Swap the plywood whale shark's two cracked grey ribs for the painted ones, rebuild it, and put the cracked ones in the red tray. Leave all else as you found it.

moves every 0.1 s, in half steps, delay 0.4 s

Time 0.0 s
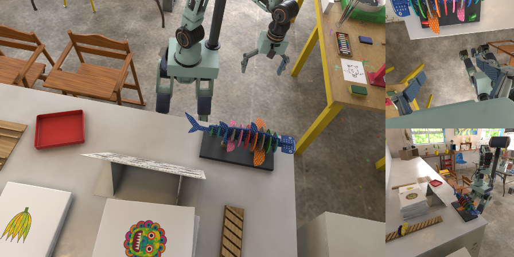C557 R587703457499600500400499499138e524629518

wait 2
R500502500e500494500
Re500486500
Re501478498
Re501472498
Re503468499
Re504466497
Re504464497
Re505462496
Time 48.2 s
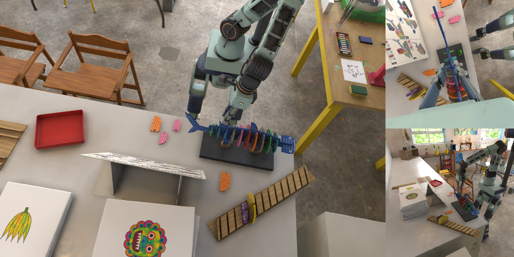C557 R551717407482598503517500599024e595616480

hold
R501502498
hold
R500500500500500500476
hold
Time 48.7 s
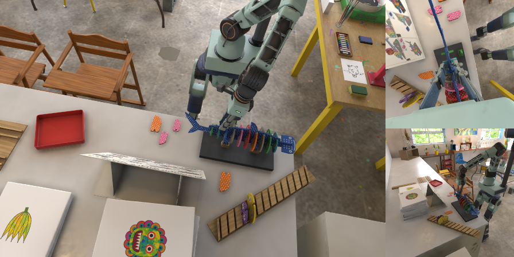C557 R551727407483598505517498599024e597619475

hold
hold
hold
hold
hold
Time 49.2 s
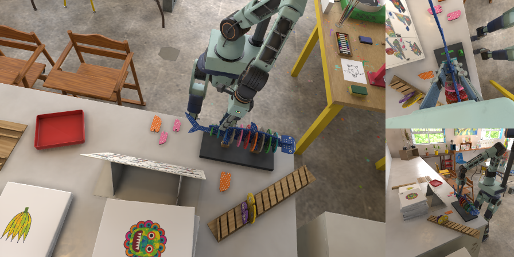C557 R551727407483598504517498599018e597619475

hold
R500484500
R500468500
R500450500
R500440496
R502442483500498500500
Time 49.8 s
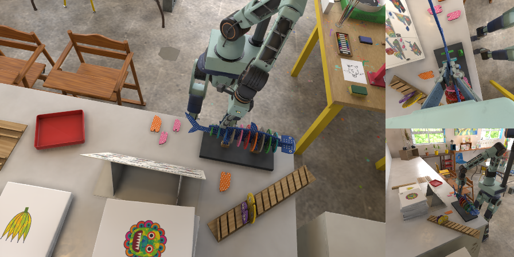C557 R551727407483598504517498599005e597619475

R506456469500492500500
R512486441500480500500
R519514417500466500500
R526528412500454500500
R535532419497446501500e506530455
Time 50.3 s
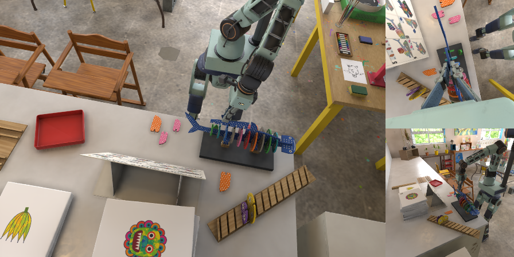C557 R551714406483598504516499599005e594616479

R543532426496442500500e506528464
R551532428496440498500
R555532430498440499500
R556532435498442499500
R562532438498440499500
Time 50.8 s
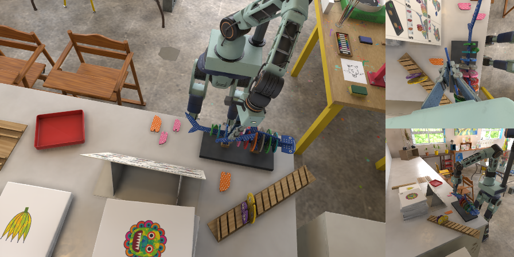C557 R556716385482598499481498598005e595623466

R562530438496442498500
R560530437496442498500
R562532438498440499500
R562534438498440499500
R561536440498442499500
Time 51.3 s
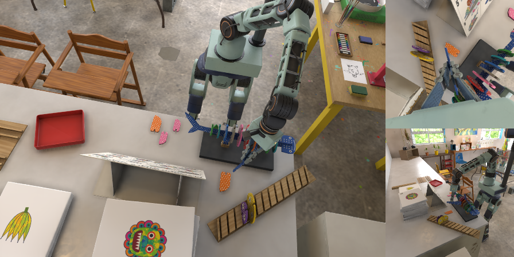C557 R571725366486599490432498573005e594631456

R554552448498446499500
R546572457496450498500
R530582471496464498500
R515578485498480499500
R505558496498492499500
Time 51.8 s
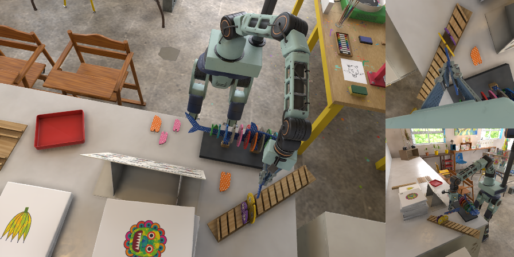C557 R587734349494599484403499526005e591643445

R500536500
R499516502
hold
hold
hold
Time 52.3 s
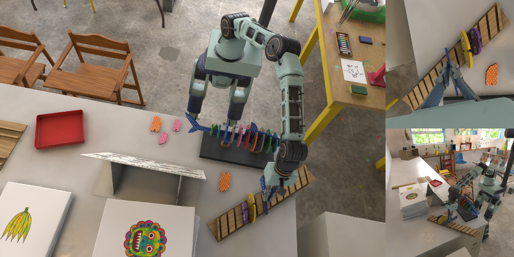C557 R594754342500598482400499497005e590656437

R503500499
R504500497503498499500
R504502497
R501508498
R500510500
R500510500
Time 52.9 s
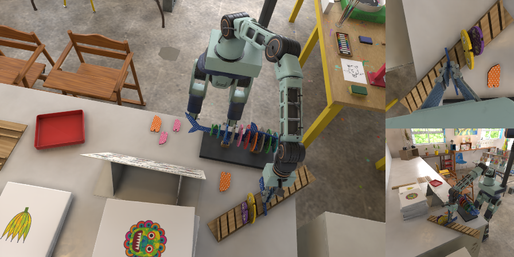C557 R595756342500598482400500498005e590657437

R500500500
hold
hold
hold
hold
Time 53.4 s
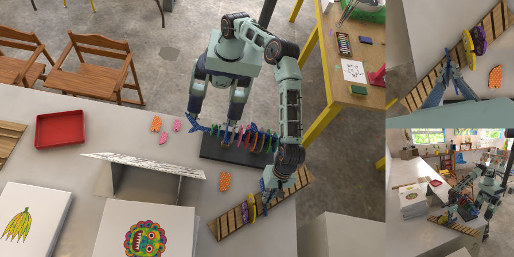C557 R595757342501599483400500497005e590659436

hold
hold
hold
hold
R497502501
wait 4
R500502500
R500506500
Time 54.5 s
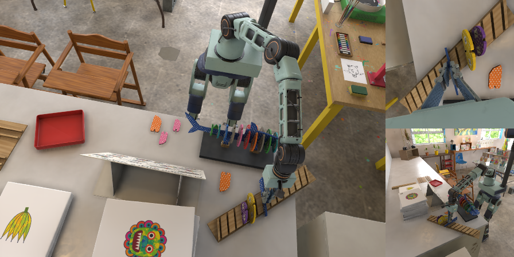C557 R595757342501599483400500497005e589658436

R500508500
R500508500
R500508500
R500508500
R498508499
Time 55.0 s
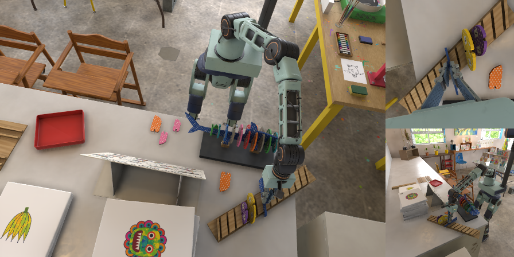C557 R595758342501599483400500497005e589659436

hold
R500502500
hold
hold
R500502500500500500518
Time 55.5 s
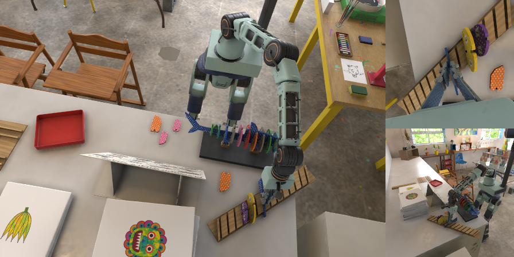C557 R595760342501599483400500497005e589660435

hold
hold
hold
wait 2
R500496500
R500482500
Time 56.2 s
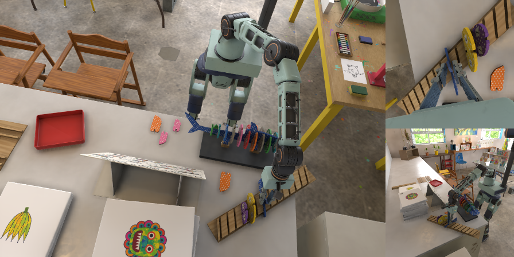C557 R595760342501599483400500497024e590660435

R500460500
R499432502500504500500
R497414510499514502500
R493416528499534502500
R491426545499550502500
R486446559498556504500
